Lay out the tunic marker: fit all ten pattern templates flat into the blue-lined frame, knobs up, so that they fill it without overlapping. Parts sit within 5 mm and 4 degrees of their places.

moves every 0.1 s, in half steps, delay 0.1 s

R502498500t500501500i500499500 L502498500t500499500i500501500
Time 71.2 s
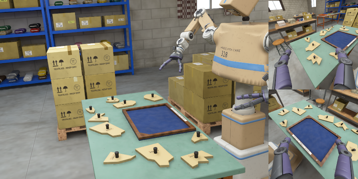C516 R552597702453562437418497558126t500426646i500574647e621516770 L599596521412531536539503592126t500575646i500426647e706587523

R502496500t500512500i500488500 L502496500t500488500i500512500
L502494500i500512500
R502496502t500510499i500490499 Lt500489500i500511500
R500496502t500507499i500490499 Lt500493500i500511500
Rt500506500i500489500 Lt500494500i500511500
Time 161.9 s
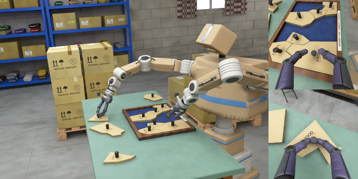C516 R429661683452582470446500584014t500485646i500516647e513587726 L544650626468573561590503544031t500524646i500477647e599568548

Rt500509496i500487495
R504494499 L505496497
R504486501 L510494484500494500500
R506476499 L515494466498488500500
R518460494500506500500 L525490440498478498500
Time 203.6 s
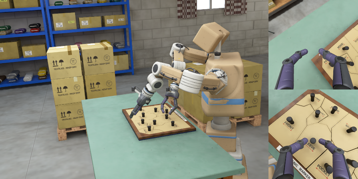C516 R540651657462582456423498563031t500476646i500524647e572570737 L488633601448582524542500591031t500524646i500477647e555575542

R538450526500514500500
R551444541500518500500
R552442553500518500500
R541444562500514500500
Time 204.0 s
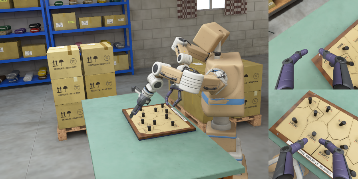C516 R547641663458581460429498571031t500476646i500524647e575562739 L488633601448582524542500591031t500524646i500477647e555575542

R529454559502508499500
R515468544502504499500
R506482526
R503492510
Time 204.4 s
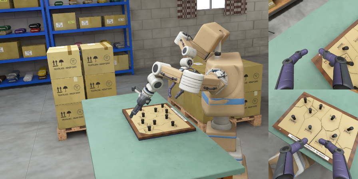C516 R552633674456581463434498575031t500476646i500524647e582554749 L488633602448582524542500591031t500524646i500477647e555575542

L503496500
R503496500
hold
hold
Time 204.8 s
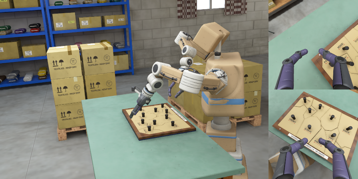C516 R552633675456582463434498575031t500476646i500524647e583553750 L488633601448582524542500591031t500524646i500477647e555575542

hold
hold
hold
hold
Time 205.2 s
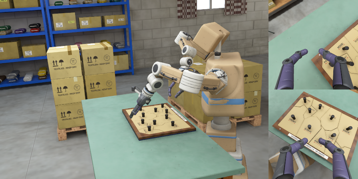C516 R552633675456582463434498575031t500476646i500524647e583553750 L488633601448582524542500591031t500524646i500477647e555575542

hold
hold
hold
hold
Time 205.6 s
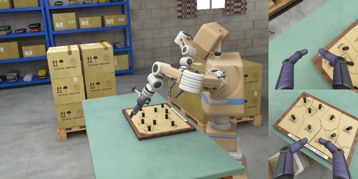C516 R552633675456582463434498575031t500476646i500524647e583553750 L488633601448582524542500591031t500524646i500477647e555575542

done
